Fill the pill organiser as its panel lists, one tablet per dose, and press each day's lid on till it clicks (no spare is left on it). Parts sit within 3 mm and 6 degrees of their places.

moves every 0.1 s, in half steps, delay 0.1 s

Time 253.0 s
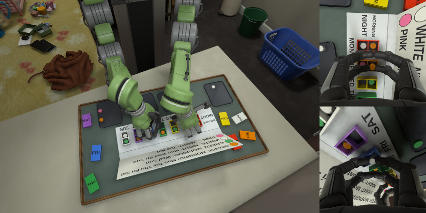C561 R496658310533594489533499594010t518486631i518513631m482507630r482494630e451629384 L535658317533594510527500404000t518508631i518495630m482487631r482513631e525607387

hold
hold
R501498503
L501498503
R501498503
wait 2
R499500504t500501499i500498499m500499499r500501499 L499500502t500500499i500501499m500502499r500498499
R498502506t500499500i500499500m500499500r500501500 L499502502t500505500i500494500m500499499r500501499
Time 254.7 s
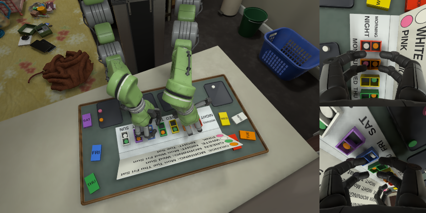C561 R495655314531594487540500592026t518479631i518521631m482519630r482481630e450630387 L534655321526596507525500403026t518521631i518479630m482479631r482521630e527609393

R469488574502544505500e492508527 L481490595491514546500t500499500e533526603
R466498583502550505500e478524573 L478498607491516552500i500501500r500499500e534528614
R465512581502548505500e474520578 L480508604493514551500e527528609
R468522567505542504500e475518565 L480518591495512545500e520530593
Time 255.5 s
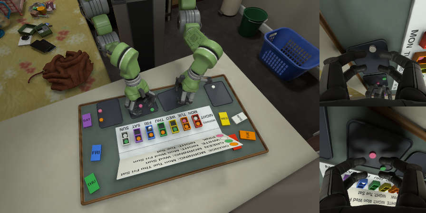C561 R484662337517596479578500562026t518479631i518521631m482520630r482480630e443638411 L525662353473596498508500400024t518520631i518480630m482479631r482520630e535621428

R499510504 L499512502
L499504504
hold
hold
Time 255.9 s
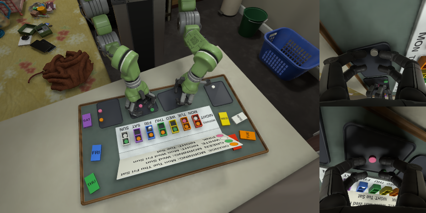C561 R484664337517596478578500562026t518479631i518521631m482520630r482480630e442638412 L525664353472596498508501400024t518520631i518480630m482479631r482520630e535622428

hold
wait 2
R499502502t500507500i500495500m500495501r500505501 L501500503t500495500i500505500m500505500r500495500
R499504504 L501502503
Ri500495500m500495500r500505500 Lm500505500r500495500
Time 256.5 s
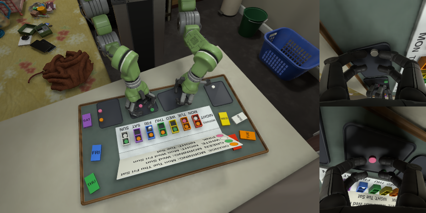C561 R484664337517596478578500562018t518484631i518518631m482518631r482483631e442638412 L525664353472596498508501400018t518517630i518483630m482482631r482517630e535622428

Rt500503500i500495500m500494500r500506500 Lt500497500i500505500m500505500r500495500
Rt500502500i500495500m500494500r500506500 Li500505500m500505500r500495500
Rt500502500i500495500 Lt500497500m500505500r500495500
Rt500498500i500501500m500494500r500506500 Lt500502500i500499500m500505500r500495500
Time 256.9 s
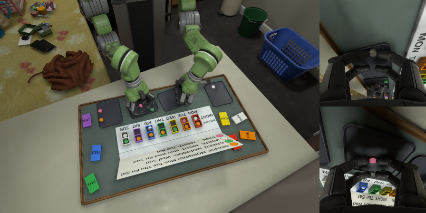C561 R484664337517596479578500562012t518486631i518514631m482511631r482489631e442638412 L525664353472596498508501400012t518514631i518487631m482488631r482512630e535622428

Ri500501500m500494500r500506500 Li500499500m500505500r500495500
Rm500494500r500506500 Lm500505500r500495500
Rt500501500i500498500m500499499r500502499 Lm500505500r500495500
Rt500504499i500495498m500497496r500503496 Lt500498500i500502499m500502499r500498499
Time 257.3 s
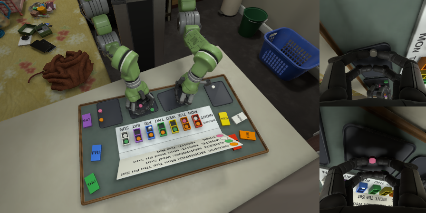C561 R484664337517596479578500562013t518485630i518514630m482507632r482493632e442638412 L525664353472596498508501400014t518516630i518486630m482493631r482507631e535622428

R500498500i500494498m500496496r500504496 L500498500t500495499i500506498m500505497r500496497
R500490500t500504499i500494498m500495497r500505497 L500488500m500505496r500495496
R501476498r500504498 L498474495500498500500t500495499i500506498
R499460480t500503499i500496498m500497499r500502499 L488460474499496502500t500497499i500504498m500503498r500497498
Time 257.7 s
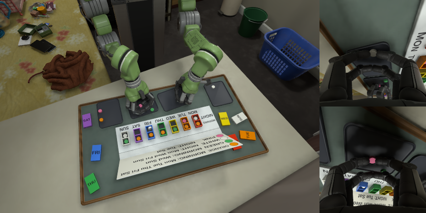C561 R484662337517596478578500562010t518487630i518513630m482506630r482494630e442638411 L525662352472596498509501400011t518514630i518487630m482494630r482506630e535621428

R497452458498502499500t500502499i500496498m500498499 L479452449499492502500i500504498m500502499r500498499
R496462428497504497500 L469462419499488504500t500498499
R495478406495504496500 L460480399500484506500
R495490402493502495500 L460492399498484506500
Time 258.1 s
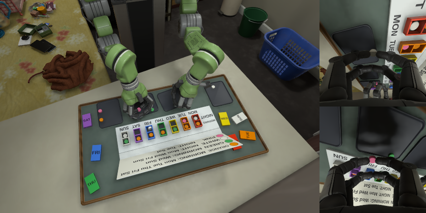C561 R484654322519595476580500561011t518487631i518513631m482507630r482494630e447634398 L519654336470595496517501401011t518514631i518487631m482493630r482506630e535618412

R496500415495502496500 L462500408498486506500
R496508437494502498500t500503499m500497499 L470506428496488505500i500505498m500503499r500497499
R498514454494502498500i500495498r500503498 L477512448496490505500t500497498m500504498
R499516476t500504498m500496498r500504498 L487516472497494503500i500506497r500496498
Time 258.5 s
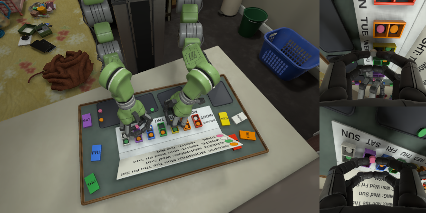C561 R483656306520594474580500560010t518487631i518513631m482507630r482494630e448632389 L512656319467594493525502403011t518514631i518487631m482493630r482506630e533617398

R498514493 L495516490t500496498m500505498r500495498
R500508500t500503498 L500512500t500497498m500504498r500496498
Rt500502499i500496498m500498499r500502499 Lt500498499i500504498m500502499r500498499
hold
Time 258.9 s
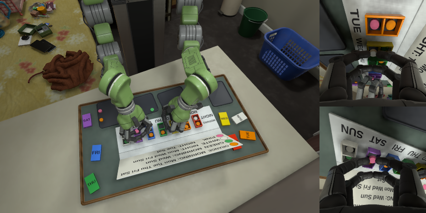C561 R483658305520594473580500559010t518487630i518513631m482506630r482494630e448632388 L511658318467594492526501404011t518514630i518487631m482494630r482506630e533617398

hold
hold
R499502502t500501499i500498499m500499499r500501499 L501500503t500499499i500502499m500501499r500499499
Rt500500499i500499500m500499500r500501500 L502502501t500500499i500501500m500501500r500499500
R499500504t500499500i500501500m500501500r500499500 Lt500501500i500499500m500499500r500501500
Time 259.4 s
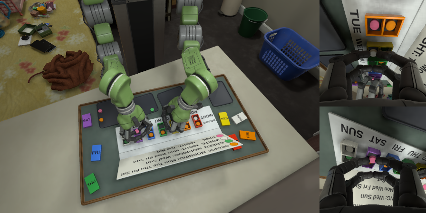C561 R483658305520594473580500559011t518486631i518513631m482507630r482493630e448633389 L511658318467594492526501404011t518514631i518487631m482493630r482506630e533618398

Rt500498500i500502500m500502500r500498500 Lt500502500i500498500m500498500r500502500
Rt500498500i500503500m500503500r500497500 L501498503t500502500i500497500m500497500r500503500
R499496502t500497500i500504500m500503500r500497500 L501494503t500503500i500496500m500497500r500503500
R500486500t500491501i500509500m500512500r500488500 L499484502t500508500i500492500m500488500r500512500
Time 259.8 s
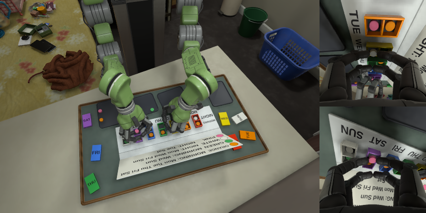C561 R482658305520594473580500559015t518484630i518515631m482509630r482491630e448633389 L512658317467594492526501404015t518516630i518485631m482491631r482508630e533617398

R500470500t500494500i500507500 L501466503t500505500i500495500
R501442498500506500500t500497500i500503500 L510438506500500494500t500502500
R498420493502512501500 L524416509503500486500
R495420481504526501500t500502500 L547420518507500477500r500502500
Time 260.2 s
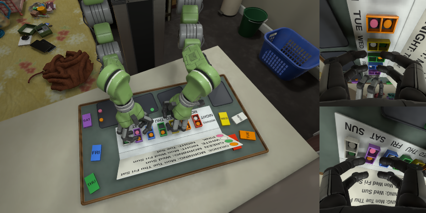C561 R482649304520594472582500557028t518478631i518522631m482519630r482481630e450628384 L513649318470595492527500404026t518521630i518480631m482480631r482519630e533612396

R491434469507540505500t500501500i500499500e511476472 L567438521510500468500e500422496
R491456467507542505500 L569460522511500466500
R494472472507536503500 L559476520510500469500
R494486483506524502500 L541490516509500478500
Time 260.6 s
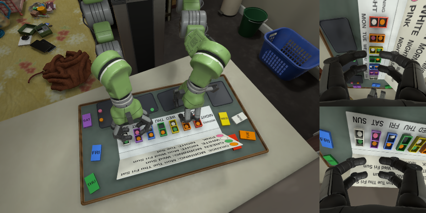C561 R480637298510596472594500533025t518479631i518521631m482520630r482480630e453620375 L527637322491600498527500404025t518521630i518480631m482480631r482520630e533599397

R495490490502514501500 L524492511506500485500
R497494497500508500500 L510496506
L503498503e500482504
Le500484504
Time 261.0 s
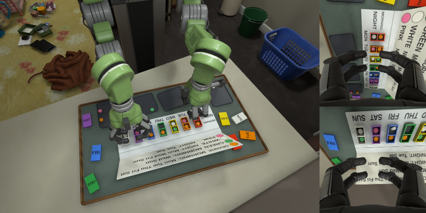C561 R479636296507596473597500523025t518479631i518521631m482520630r482480630e454618373 L532636323500600501527501404025t518521630i518480631m482480631r482520630e533596397

hold
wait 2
Rt500501500m500500501r500500501
Rt500506505i500495503m500498505r500502505
Rt500525509i500496516m500494516r500506516
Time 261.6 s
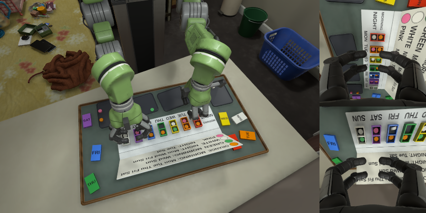C561 R479636296507596473597500523025t518480631i518521631m482520631r482480631e454619373 L532636323500600501527501404025t518521630i518480631m482480631r482520630e533595397

Rt500542508i500493522m500490522r500509522
Rt500552496i500491519m500492519r500508519
Rt500539491i500490510m500491509r500509509
Rt500525488i500487502r500507502
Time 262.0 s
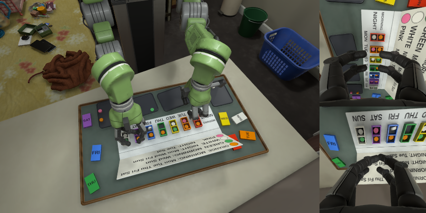C561 R479636296507596473597500523000t518518644i518526656m482516655r482484655e454619373 L532636323500600501527501404025t518521630i518480631m482480631r482520630e533595397

Rt500515489i500488500
Rt498510492i500479496m500495497r500505497
Rt491498498i500475484m500494486r500507486
Rt486483502i500477465m500496468r500504468
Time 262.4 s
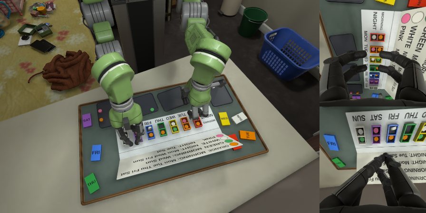C561 R479636296507596473597500523000t518521644i518530657m482507654r482492654e454619373 L532636323500600501527501404025t518521630i518480631m482480631r482520630e533595397

Rt485480501i500482455m500504459r500496459
Rt491483501i500487462m500505465r500495465
Rt497494500i500499479m500502481r500498481
Rt497495500i500505496m500504497r500496496
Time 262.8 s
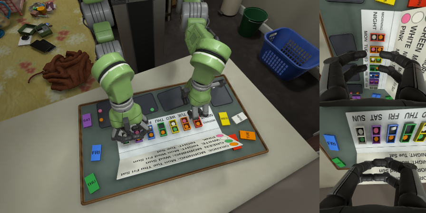C561 R479636296507596473597500523000t502502645i518509614m482509612r482491612e454619373 L532636323500600501527501404025t518521630i518480631m482480631r482520630e533595397

Rt498497501i500503497m500502498r500498497
R501500503m500502498r500498498
R502500505500504504500i500500497
R505502508503512508500
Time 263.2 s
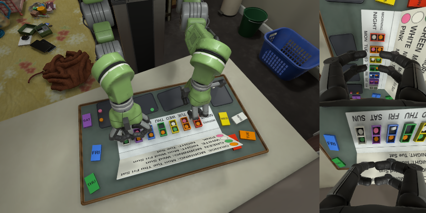C561 R479636296506596473597500523000t500499646i518512610m482511609r482489609e455618374 L532636323500600501527501404025t518521630i518480631m482480631r482520630e533595397

R509506514507524509500t500501500
R516512519514536509500
R520514525521548508500i500499500
R523518530524556505500
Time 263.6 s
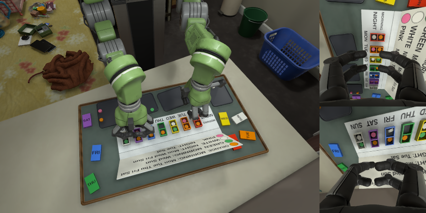C561 R482638299495598481600506502000t500500646i518512609m482511609r482489609e459614372 L532636323500600501527501404025t518521630i518480631m482480631r482520630e533595397

R524520533525558503500
R523522535526558499500
R521524534526558495500
R519526533526558493500
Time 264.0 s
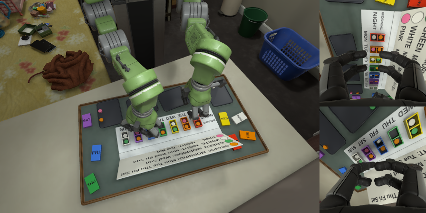C561 R487643306490599504591511460000t500500646i518511608m482511609r482489609e461603370 L532636323500600501527501404025t518521630i518480631m482480631r482520630e533595397

R517528528524552492500
R514528525520544493500
R511532521515532495500
R509532516511522498500e498510493 Le501502496
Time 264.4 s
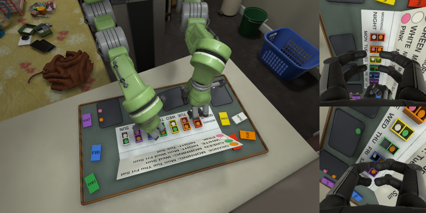C561 R491650312500597523572516432000t500500646i518511608m482511609r482489609e461602368 L532636323500600501527501404025t518521630i518480631m482480631r482520630e533595397

R505526510509512499500e499506491
R500518504e501506492
Re502504494
hold
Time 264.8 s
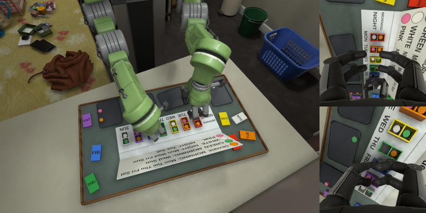C561 R492655314502596528567520428000t500500646i518511608m482511609r482489609e461603367 L532636323500600501527501404025t518521630i518480631m482480631r482520630e533595397

hold
hold
hold
R499504502
R499508502
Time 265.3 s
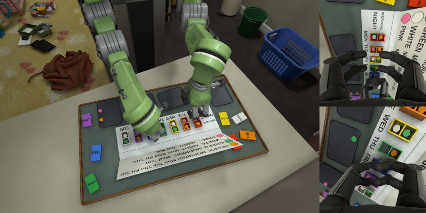C561 R492655314502596528567519428000t500500646i518511608m482511609r482489609e460603367 L532636323500600501527501404025t518521630i518480631m482480631r482520630e533595397

R501504498
R503500493
R504498491
R501500492
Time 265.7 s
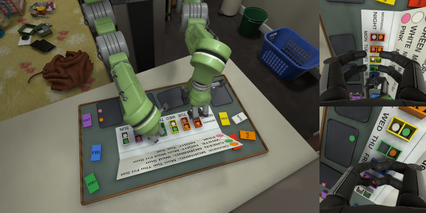C561 R493656312502596528567519428000t500500646i518511608m482511609r482489609e461603366 L532636323500600501527501404025t518521630i518480631m482480631r482520630e533595397

R500504494
R500506496t500500501
R498506499t500499501
R497508503
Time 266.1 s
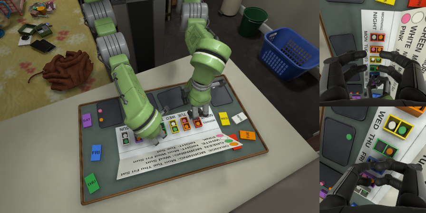C561 R493657310502596528567519428000t500503646i518511608m482511609r482489609e462604364 L532636323500600501527501404025t518521630i518480631m482480631r482520630e533595397

R496508505t500496502
R495508507
Rt500495503
Rt500494503
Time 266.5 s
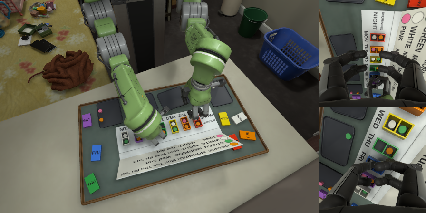C561 R493657311503596527567519428000t500504645i518511608m482511609r482489609e461604365 L532636324500600501527501404025t518521630i518480631m482480631r482520630e533595397

Rt499493503e503476499 L499498502
R498508506t499492504
hold
Rt499491504
hold
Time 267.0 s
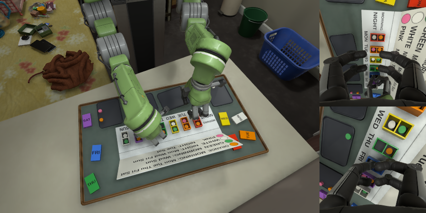C561 R493657311503596527567518428000t500503646i518511608m482511609r482489609e461604365 L532636324500600501527501404025t518521630i518480631m482480631r482520630e533595397

R493508508t500490504
R489506511
R488506510t500489504
R488506510t499488505
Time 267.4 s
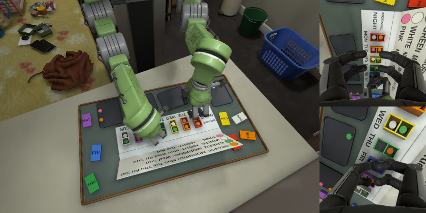C561 R492656311503596527567518428000t501504646i518511608m482511609r482489609e461604365 L532636324500600501527501404025t518521630i518480631m482480631r482520630e533595397

Rt499487505e497494503 Le501502498
Rt499487505
R495508507
R497500503t500497501
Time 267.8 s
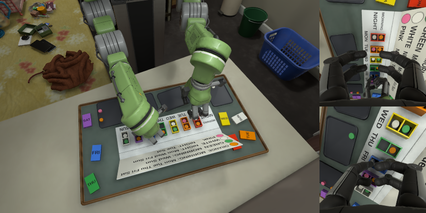C561 R491656312503596527567519428000t500495649i518511608m482511609r482489609e460603366 L532636324500600501527501404025t518521630i518480631m482480631r482520630e533595397

R499492504
R499486504
R501484498t500498500
R504486489t500505498 L499498504
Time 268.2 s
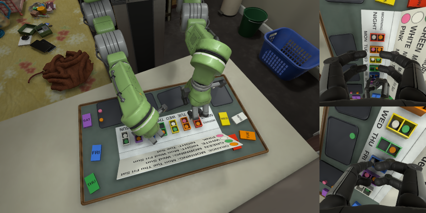C561 R491655312502596528567519428003t500492650i518511608m482511609r482489609e460601366 L532636324500600501527501404025t518521630i518480631m482480631r482520630e533595397

R510492478t500508497
R513500473
R510506478
R505508491
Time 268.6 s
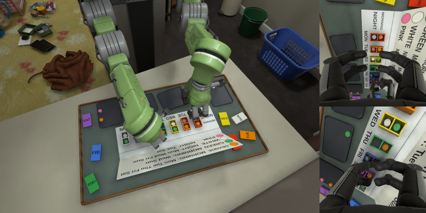C561 R494655306502596528567520428000t500499647i518511608m482511609r482489609e463599360 L532636323500600501527501404025t518521630i518480631m482480631r482520630e533595397

R500510500
R499510502
R499510502
R499508502
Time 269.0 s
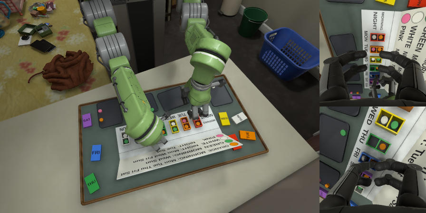C561 R494657306502596528567519428000t500499647i518511608m482511609r482489609e463601360 L532636324500600501527501404025t518521630i518480631m482480631r482520630e533595397

hold
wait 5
R499500504
hold
R499498504
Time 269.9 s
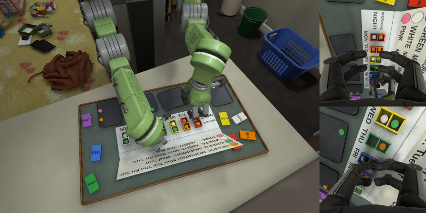C561 R494658306502596528567519428000t500500647i518511608m482511609r482489609e463601360 L532636324500600501527501404025t518521630i518480631m482480631r482520630e533595397

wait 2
R497500501
R496500499
R497500497
R497500497
hold
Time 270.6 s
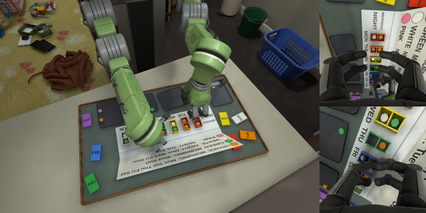C561 R493658305502596528567519428000t500500647i518511608m482511609r482489609e463601359 L532636324500600501527501404025t518521630i518480631m482480631r482520630e533595397

hold
R499494504t500501499
R499490502
R499484502
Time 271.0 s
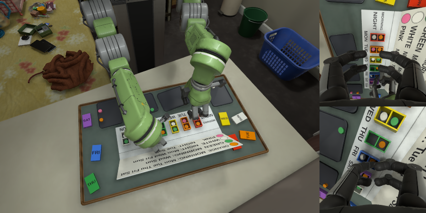C561 R493657305502596528567519428000t500500647i518511608m482511609r482489609e463600359 L532636323500600501527501404025t518521630i518480631m482480631r482520630e533595397

R499480502
R499478504498500499500t500499501
R497474503496496500500
R492466499491484501500
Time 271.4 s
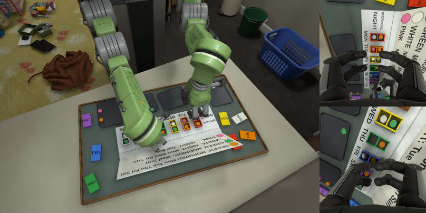C561 R493653304502596527567518428000t500500647i518511608m482511609r482489609e462598360 L532636323500600501527501404025t518521630i518480631m482480631r482520630e533595397

R487460495484470502500
R482462491478456507500
R478466490477448508500
R476468489476444508500
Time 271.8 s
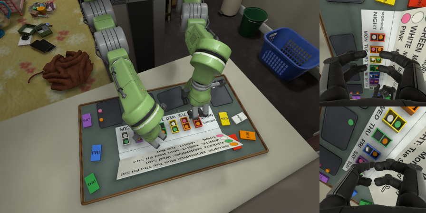C561 R490646302494599513583512446000t500500647i518511608m482511609r482489609e462596365 L532636324500600501527501404025t518521630i518480631m482480631r482520630e533595397

R475472488474442505500
R474476490473442503500
R474476490474442501500
R476478491477448498500
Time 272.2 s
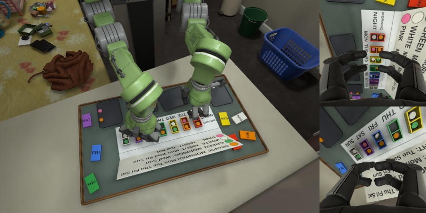C561 R484640299491599490599507485000t500500647i518511608m482511609r482489609e459601374 L532636324500600501527501404025t518521630i518480631m482480631r482520630e533595397

R479482492481454495500
R483488494486462492500
R485490494488472491500
R491494496492482493500
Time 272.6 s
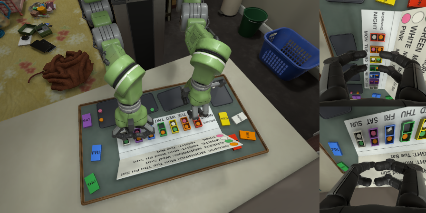C561 R480637296501597475599503516000t500500647i518511608m482511609r482489609e453606379 L532636324500600501527501404025t518521630i518480631m482480631r482520630e533595397

R496496500498490495500
hold
R499498502501498498500
hold
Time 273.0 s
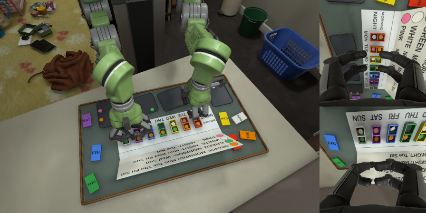C561 R479636296506596473597500523000t500500647i518511608m482511609r482489609e452606380 L532636323500600501527501404025t518521630i518480631m482480631r482520630e533595397

hold
hold
R504502506502506505500
R509506510505514510500
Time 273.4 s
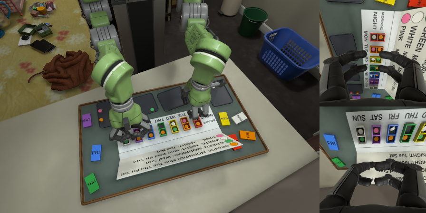C561 R479636296506596474597500523000t500500647i518511608m482511609r482489609e452606379 L532636324500600501527501404025t518521630i518480631m482480631r482520630e533595397

R518512520515528512500
R526520532525540512500
R532526538532550510500
R536532541538554508500
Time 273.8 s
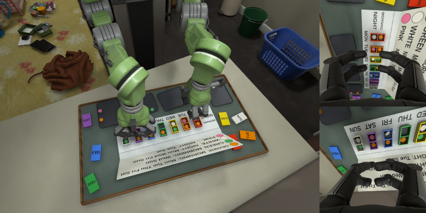C561 R483640301493599488600507500000t500500647i518511608m482511609r482489609e459601375 L532636324500600501527501404025t518521630i518480631m482480631r482520630e533595397

R534536541537552504500
R528538539534548500500
R520540531528536500500e511482470 Le501502496
R513538522521526502500
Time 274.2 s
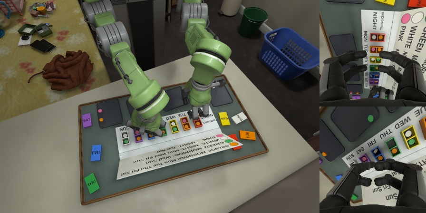C561 R490648310491598518593515466000t500500647i518511608m482511609r482489609e463596368 L532636323500600501527501404025t518521630i518480631m482480631r482520630e533595397

R508532514512514502500
R504524506
R501510503500500500500
hold
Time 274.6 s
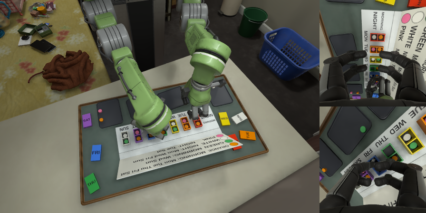C561 R492655312491596527589519459000t500500647i518511608m482511609r482489609e464597366 L532636323500600501527501404025t518521630i518480631m482480631r482520630e533596397

hold
hold
hold
R499504502
